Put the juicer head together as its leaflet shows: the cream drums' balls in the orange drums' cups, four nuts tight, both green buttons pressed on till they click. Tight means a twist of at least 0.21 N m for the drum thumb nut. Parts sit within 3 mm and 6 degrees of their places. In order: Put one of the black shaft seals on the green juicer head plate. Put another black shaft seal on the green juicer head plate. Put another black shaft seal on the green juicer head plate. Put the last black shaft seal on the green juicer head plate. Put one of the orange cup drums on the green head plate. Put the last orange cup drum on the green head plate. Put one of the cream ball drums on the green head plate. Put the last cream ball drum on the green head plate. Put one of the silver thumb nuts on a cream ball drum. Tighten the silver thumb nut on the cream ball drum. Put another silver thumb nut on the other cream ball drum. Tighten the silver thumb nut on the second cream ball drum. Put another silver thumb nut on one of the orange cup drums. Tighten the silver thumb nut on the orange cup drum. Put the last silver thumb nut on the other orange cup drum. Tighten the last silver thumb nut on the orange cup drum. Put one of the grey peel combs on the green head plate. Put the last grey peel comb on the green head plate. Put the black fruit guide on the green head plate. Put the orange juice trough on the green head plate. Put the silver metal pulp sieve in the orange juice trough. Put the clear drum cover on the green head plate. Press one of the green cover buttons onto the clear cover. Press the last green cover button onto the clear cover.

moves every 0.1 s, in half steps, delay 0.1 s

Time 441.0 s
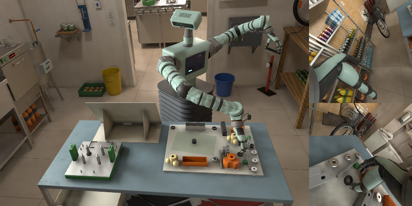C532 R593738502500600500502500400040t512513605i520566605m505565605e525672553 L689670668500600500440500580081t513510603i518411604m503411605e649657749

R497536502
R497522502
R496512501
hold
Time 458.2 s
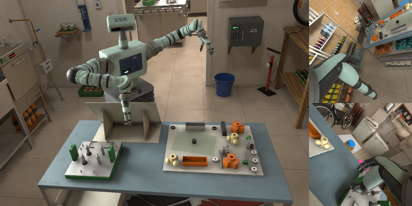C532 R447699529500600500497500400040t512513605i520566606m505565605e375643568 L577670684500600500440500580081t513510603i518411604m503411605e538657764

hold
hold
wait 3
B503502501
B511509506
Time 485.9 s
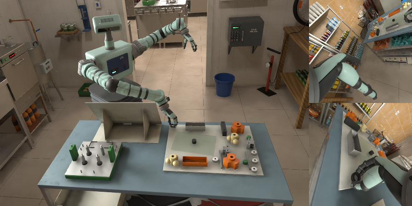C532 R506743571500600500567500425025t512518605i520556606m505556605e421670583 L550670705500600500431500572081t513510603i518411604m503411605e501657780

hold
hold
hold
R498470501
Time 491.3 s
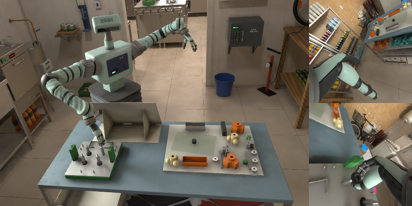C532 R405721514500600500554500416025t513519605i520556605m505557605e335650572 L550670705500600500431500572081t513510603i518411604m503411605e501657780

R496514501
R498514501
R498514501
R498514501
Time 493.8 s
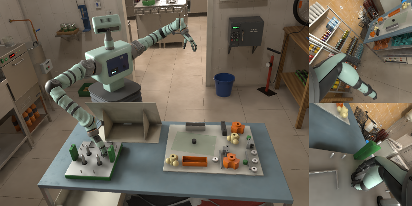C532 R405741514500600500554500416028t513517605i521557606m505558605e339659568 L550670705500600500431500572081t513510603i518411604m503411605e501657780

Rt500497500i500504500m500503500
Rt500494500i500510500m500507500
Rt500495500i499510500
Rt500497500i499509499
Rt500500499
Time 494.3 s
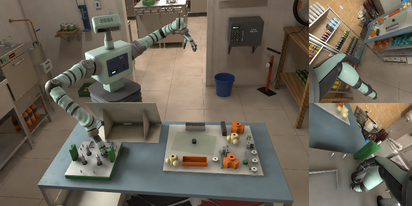C532 R405741514500600500554500416040t512512605i520566606m505564605e339659568 L550670705500600500431500572081t513510603i518411604m503411605e501657780

R500484500t500501500i500501500m500502500
R499460502i500497500
R499434502m500501500
R504414501i500497500
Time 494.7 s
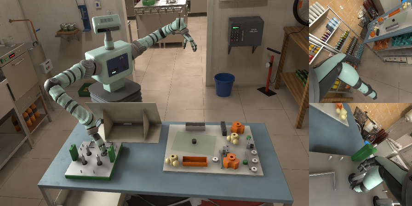C532 R405736514500600500554500416041t512513605i520568605m505566605e338657569 L550670705500600500431500572081t513510603i518411604m503411605e501657780

R518406501t500499500i500500501
R537408500
R559422496t500497500i500502500m500502500e534476489
R583442495e556488479
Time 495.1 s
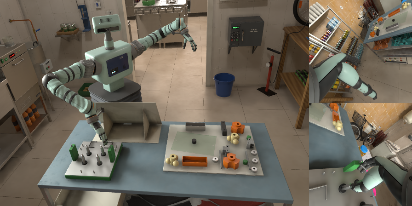C532 R411716514500600500554500416042t512512605i520567606m505566605e337650571 L549669705500600500431500572081t513510603i518411604m503411605e501657780

R595458495m500502500e570500475
R599468496e580502475
R599472496
R599474496498498499500
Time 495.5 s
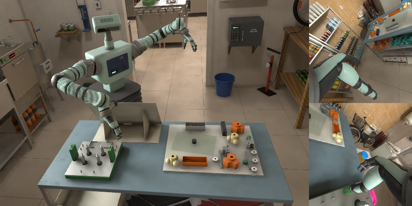C532 R432708512500600501554501416045t512510605i520568605m506568605e352649566 L550670705500600500431500572081t513510603i518411604m503411605e501657780

R599474496498494499500
R599474496498494499500
R599474496498494499500
R601474496499494498500
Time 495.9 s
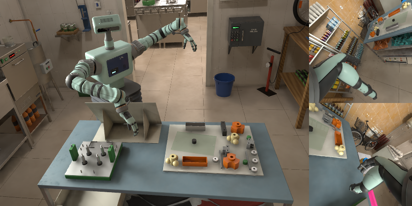C532 R454703511499600501557501418045t512510605i520568605m506569605e373650564 L550670705500600500431500572081t513510603i518411604m503411605e501657780

R601476498499494498500
R600476500498494499500
R596480515496494499500
R589486538496496499500
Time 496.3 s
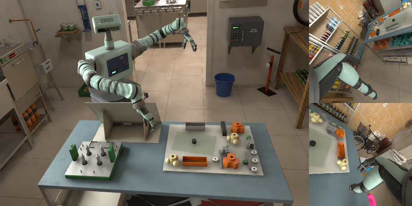C532 R477698512499600501561502421045t512510605i520568605m506569605e398652569 L550670705500600500431500572081t513510603i518411604m503411605e501657780

R576494560498496499500
R558502579498494499500
R545506590499494498500
R535510594501494498500
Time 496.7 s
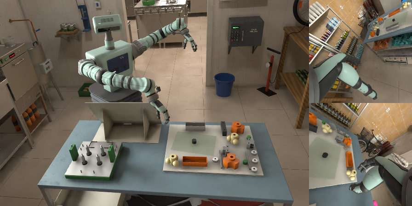C532 R492698524499600500563501423045t512510605i520568605m506569605e411652576 L550670705500600500431500572081t513510603i518411604m503411605e501657780

R535510596500494500500
R537512596500494500500
R537510596500494500500
R532510591502494501500
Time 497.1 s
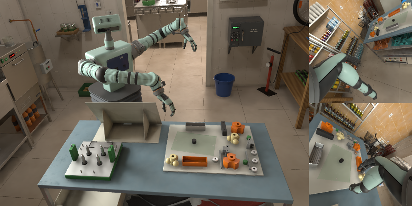C532 R501700545500600499567500425045t512510605i520568605m506569605e412649577 L550670705500600500431500572081t513510603i518411604m503411605e501657780

R528510581502494499500
R523508565
R516508551
R510508536
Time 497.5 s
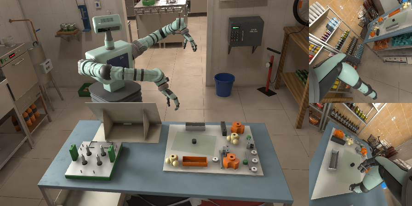C532 R508703564500600500569500428045t512510605i520568605m506569605e417648581 L550670705500600500431500572081t513510603i518411604m503411605e501657780

R506506523
R501502511
hold
hold
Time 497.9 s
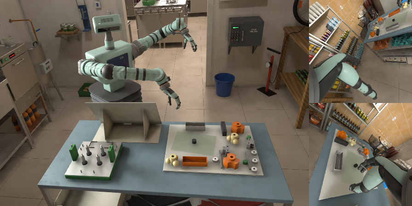C532 R510705568500600500569500428045t512510605i520568605m506569605e419648583 L550670705500600500431500572081t513510603i518411604m503411605e501657780

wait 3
R494498500
hold
hold
R496496499
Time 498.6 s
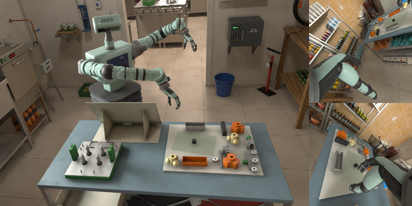C532 R510705568500600500569500428045t512510605i520568605m506569605e419648583 L550670705500600500431500572081t513510603i518411604m503411605e501657780

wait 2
B504503500
B511509500
B519515500
B527520500
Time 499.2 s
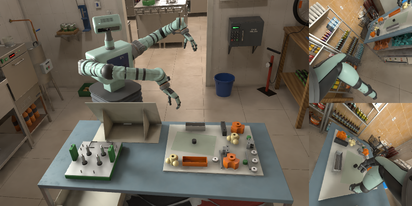C532 R511704568501600500569500428045t512510605i520568605m506569605e422648582 L551669705501600499431501572081t513510603i518411604m503411605e504657780

R509502498499500502500 B534526500
B540531500
B545534500
B549537500
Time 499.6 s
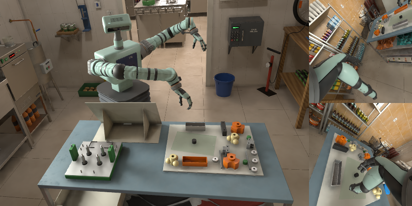C532 R530705565500600500569500428045t512510605i520568605m506569605e440649580 L570670702500600500431500572081t513510603i518411604m503411605e522657777

B552540499
B553541499
B553540500
B552540500
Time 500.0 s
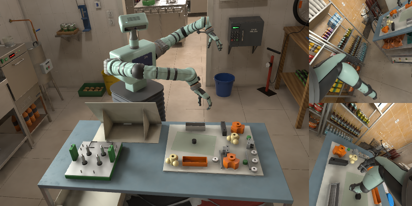C532 R558705560500600500569500428045t512510605i520568605m506569605e467648576 L598670697500600500431500572081t513510603i518411604m503411605e550657772

B550538500
B546535500
B542532500
B536528500
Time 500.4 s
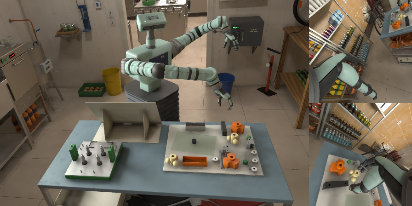C532 R586705556500600500569500428045t512510605i520568605m506569605e494648571 L626670693500600500431500572081t513510603i518411604m503411605e577657768

B529522500
B522516500
B514511500
B506505500
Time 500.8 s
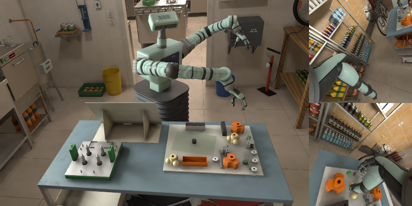C532 R602705553500600500569500428045t512510605i520568605m506569605e510648568 L643670690500600500431500572081t513510603i518411604m503411605e593657766

hold
hold
hold
hold
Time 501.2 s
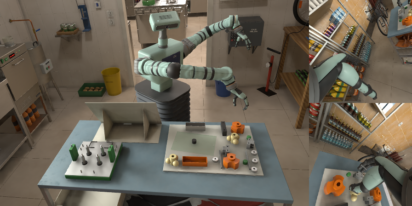C532 R603705553500600500569500428045t512510605i520568605m506569605e512648568 L643669690500600500431500572081t513510603i518411604m503411605e595657765

hold
hold
hold
hold
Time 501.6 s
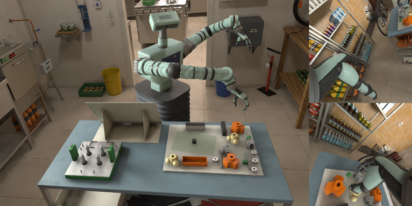C532 R604705553500600500569500428045t512510605i520568605m506569605e513648568 L645670690500600500431500572081t513510603i518411604m503411605e595657765

hold
E499500
E484500
E456500
